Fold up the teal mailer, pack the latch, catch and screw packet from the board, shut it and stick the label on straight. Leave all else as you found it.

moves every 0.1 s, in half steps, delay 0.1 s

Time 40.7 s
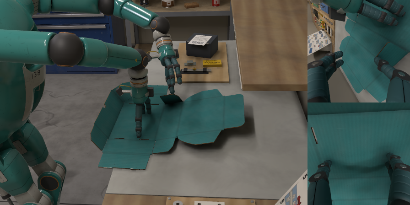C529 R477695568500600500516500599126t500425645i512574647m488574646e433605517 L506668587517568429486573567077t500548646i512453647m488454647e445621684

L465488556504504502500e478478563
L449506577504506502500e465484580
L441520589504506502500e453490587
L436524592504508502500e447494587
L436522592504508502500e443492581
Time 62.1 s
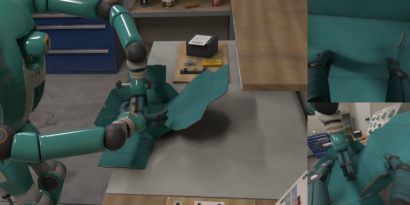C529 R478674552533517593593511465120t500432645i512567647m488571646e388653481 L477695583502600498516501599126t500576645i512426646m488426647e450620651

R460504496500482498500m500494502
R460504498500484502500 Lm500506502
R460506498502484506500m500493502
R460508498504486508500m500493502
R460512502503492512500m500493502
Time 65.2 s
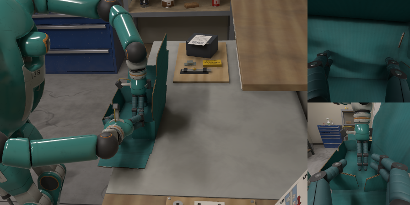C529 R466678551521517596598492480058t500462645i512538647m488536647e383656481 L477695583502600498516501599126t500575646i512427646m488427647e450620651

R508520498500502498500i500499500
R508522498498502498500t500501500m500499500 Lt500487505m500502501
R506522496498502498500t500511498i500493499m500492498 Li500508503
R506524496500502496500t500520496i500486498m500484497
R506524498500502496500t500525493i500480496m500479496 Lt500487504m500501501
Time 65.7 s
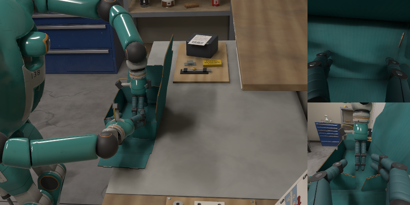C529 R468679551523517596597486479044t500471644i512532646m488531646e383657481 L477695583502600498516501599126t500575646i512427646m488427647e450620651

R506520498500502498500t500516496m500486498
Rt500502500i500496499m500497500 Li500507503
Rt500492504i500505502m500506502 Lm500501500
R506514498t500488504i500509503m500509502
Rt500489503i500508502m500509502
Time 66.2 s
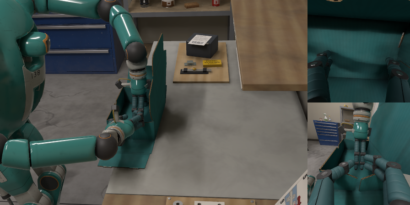C529 R468680551524517595596484478027t500479643i512524645m488522645e382657481 L477695583502600498516501599126t500575645i512427647m488427647e450620652

Rt500491502i500506501m500508501 Lt500488504i500507503
Rt500492501i500505500m500506501
hold
Rt500494501m500503501 Lm500501500
Rt500494501i500502501m500503501
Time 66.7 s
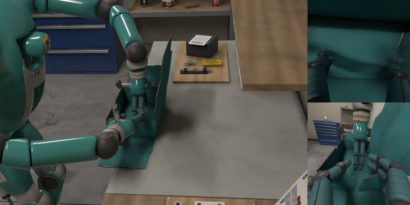C529 R468679551524517595596483478040t500473644i512531646m488530646e383657481 L477695583502600498516501599126t500575645i512426647m488427647e450620651

R504502498500500500500
Rm500502500 Lm500500501
hold
hold
R504502498500500500500 Li500506502
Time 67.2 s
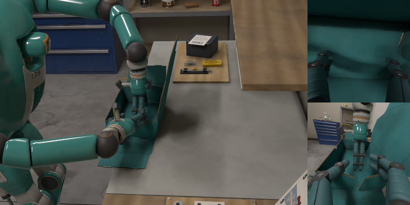C529 R469678551524518595596483479047t500468645i512532647m488534647e383657481 L477695583502600498516501599126t500575645i512426647m488426647e450620652

hold
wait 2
Lt500489504
R504502498500500500500 Lm500500499
hold
hold
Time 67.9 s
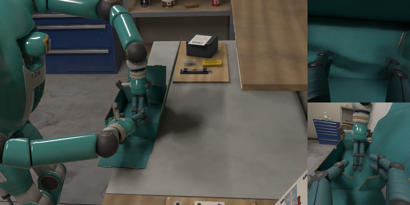C529 R469678551524518595596481479049t500467645i512532647m488534647e383656481 L477695583502600498516501599126t500575645i512427647m488426647e450620652

hold
R500518500502500504500
R498530500504502508500t500499500
R498530500504502508500t500498500i500501500m500499500
Rt500496500i500502500m500501500 Li500505502
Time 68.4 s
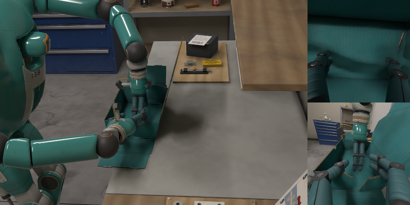C529 R469679551525517595596484478047t500469645i512532647m488534646e383657482 L477695583502600498516501599126t500575645i512426647m488426646e450620651

Rt500494501i500503500
Rt500493501m500502500
Rt500492501 Lm500499501
hold
Rt500492500
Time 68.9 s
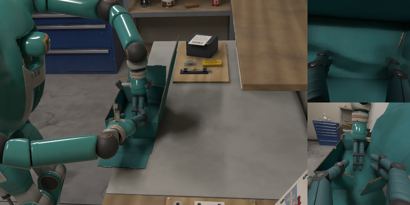C529 R469679551525517595596484478050t500468645i512535647m488535646e383657481 L477695583502600498516501599126t500575645i512426647m488426647e450620651

Rt500491500
R498526500502500504500t500497500i500497500m500496500
R496526500502500506500t500504500m500497500
R494528500504500508500t500512498i500491499m500492499
R494528500503502510500t500518495i500486497m500487498 Lm500500499
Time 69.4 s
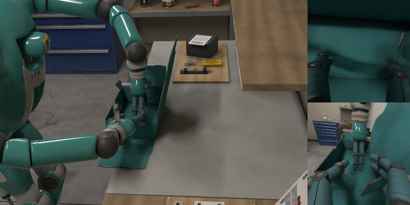C529 R468679551525518595596486478043t500472645i512532647m488533646e382657481 L477695583502600498516501599126t500575645i512426647m488426647e450620651

R496526500503502510500t500511497m500488498
R498522500t500501500i500495499m500494500
Rt500492503i500503501m500502501
Rt500489503i500506502m500506502 Li500504502
Rt500489502i500506501m500506501
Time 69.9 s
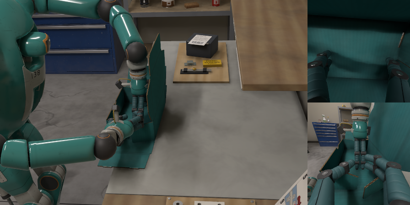C529 R468680551525518595597489476026t500480643i512524645m488523645e381657481 L477695583502600498516501599126t500575645i512426647m488426646e450620651

Rt500491502i500505501m500506501
Rt500492502m500505501 Lm500501501
Rt500493502m500505501 Lt500490504
Rt500493501i500502500
L498528500
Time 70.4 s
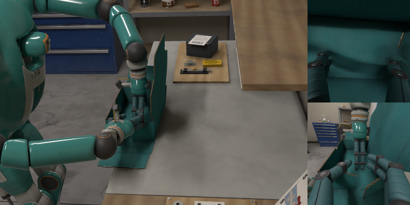C529 R468680551525518595597489476036t500475645i512529646m488528646e382657481 L477695583502600499516501599126t500575646i512426647m488426647e450620651

L498508502
Rt500494501i500501500m500503500 L500480506t500491502i500507501m500505500
L501444516498502502500t500488500i500513500m500513500
L504412528494502502500t500493498
L505400544492500502500t500495497i500508498m500510499
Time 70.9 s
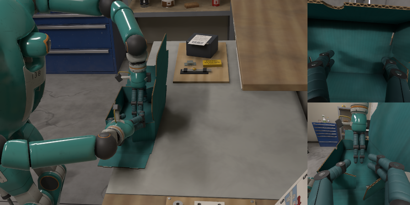C529 R468680551525518595596489476041t500472645i512530646m488529646e381657480 L477684586501600497517503599108t500563647i512438648m488436647e451614658

L507398554488500503500t500496498i500509499m500511499e497444580
L510408567482500505500t500495499i500511500m500512500
L511424579474502506500t500493500i500512500m500512500
L513448593463502508500t500492500i500512500m500513500
L518466605453500509500t500492500i500512500m500512500
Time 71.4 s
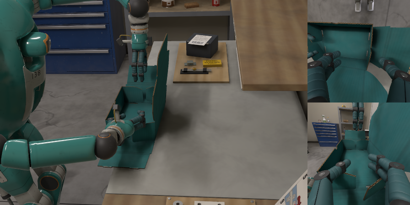C529 R468679551525518595596489476041t500472645i512530646m488530646e382657481 L479661605498597476517524596085t500555646i512452647m488452646e446605686

L520484611449500511500t500492500i500512500m500512500
L521494613445500511500t500492500i500505500m500505500e423532618
L518510597447500511500t500492500i500505500m500505500
L515524581451500509500t500491500i500503500
L512540561457500508500t500496500i500501500m500501500
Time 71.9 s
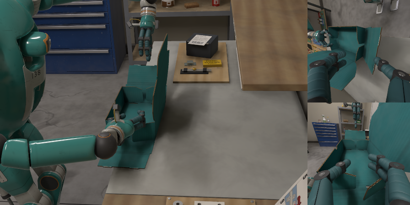C529 R468679551525518595596489476041t500472645i512530646m488530646e382657481 L484659632490575434513566574063t500543646i512463647m488463646e428615714

L509544545464500506500t500492499i500509499m500509499
L507532524478500503500t500497500i500501500m500501500
L504516508492500502500t500493499i500505499m500505499
Lt500499500i500497500m500497500
hold
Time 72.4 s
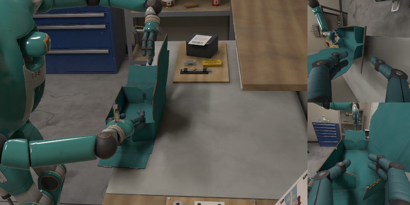C529 R468679551525518595596489476041t500472645i512530646m488530646e382657481 L485665638489562422511579561051t500535645i512467646m488468646e424623716

Lm500497501
hold
L500504498
L498504498
hold
hold
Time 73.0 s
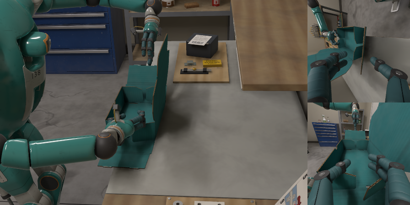C529 R468679551525518595597489476041t500472645i512530646m488530646e382657481 L484665638489562422511578561054t500536645i512465646m488465647e424623717

L502504500500502500500
hold
R496524500 L501508488498500502500
R494524500 L498516470494498504500
Rt500497500m500500501 L495520456492500504500t500499500i500501500m500501500
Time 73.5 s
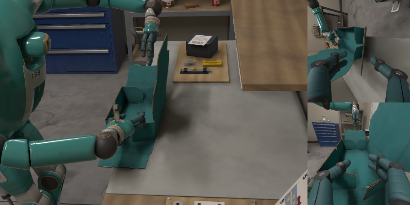C529 R468679551525518595596489476041t500472645i512530646m488530646e381657481 L484667635488560421510580559054t500536645i512465646m488465647e425625715

R494524502i500499500 L493512451490500501500t500493499i500505499m500506499e509516488
Rt500496501 L493496451484500501500t500497500i500503500m500503500
Rt500495501m500499500 L495480456474500504500t500494500i500505500m500505500
Rt500494501 L495474454470500506500t500488498i500510499m500510498
Rt500494501 L495476450470500506500t500480495i500516497m500516497
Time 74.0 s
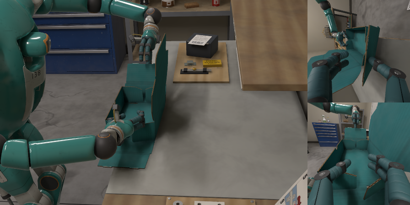C529 R468680551525518595597489476040t500473645i512530646m488529647e381657481 L482664622486545412508589544042t500529645i512470646m488471646e426631712

Rt500493501 L493482444472500504500t500478492i500517495m500518495
Rt500492501m500501500 L491490441474500504500t500486495i500513497m500513497
Rt500492501 L492500439478500503500t500496500i500505500m500506500e504536474
Rt500492501 L492510437482498503500t500515507i500492504m500491504e506534470
L492520439484498503500t500519508
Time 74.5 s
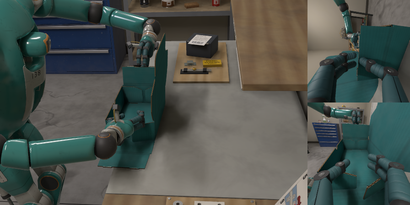C529 R468680551525518595597489476042t500470646i512530646m488529646e381657481 L479661607485524404505597523010t500513641i512485644m488486644e427641706

Rm500502500 L493532446484500503500t500520507i500492503e496560458
L494530458486500503500t500515504e492558459
L497520478t500511503e493532478
Le498508494
Lt500503501
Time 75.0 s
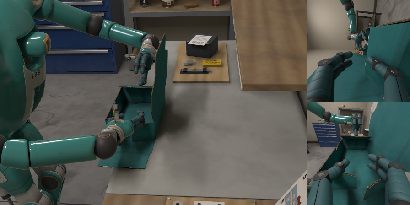C529 R468680551525518595597489476044t500469646i512530646m488529646e381657481 L477666598485514402503599514036t500531648i512478647m488477646e426651699

L502504500t500501500
Rm500502501 Lt500500499
L503506510502500500500t500499499
Rt500495500 L506512530504500500500t500499499
L509516545506500498500
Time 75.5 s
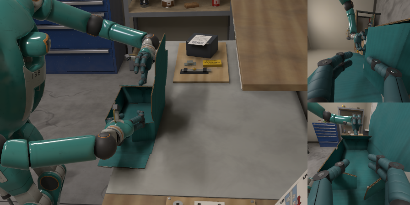C529 R468680551525518595597489476044t500469646i512530646m488530647e381657481 L478667601485516402503599515032t500527646i512477647m488477646e425650700

Rm500501500 L511516545508500498500t500500501
L510512533514500495500t500500501
L505508514523500487500
Rm500501500 L504504500529500484500
Rt500496500 L502504494531498484500e517450519
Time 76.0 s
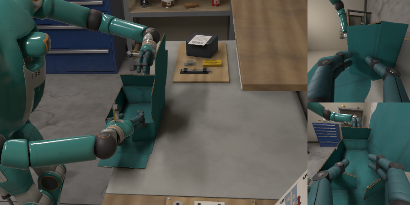C529 R468680551525518595597489476044t500468645i512530646m488530647e381657481 L479670608487532406511594531030t500525646i512477647m488477646e425644705

L502504494533496484500t500500499
L502506494533496484500
L504504494531496484500
Rt500496501m500501500 L504504494531496484500
L504504494531494482500t500499500
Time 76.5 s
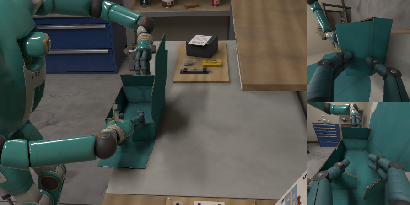C529 R468680551525518595597489476044t500469645i512530646m488530647e381657480 L480671607498559420523579557031t500525645i512477647m488477646e430631708

L504506492531494482500
L504508494531494484500
L504508494531492484500
L504510494531490482500e521458483
Rm500501500 L506512494529490482500
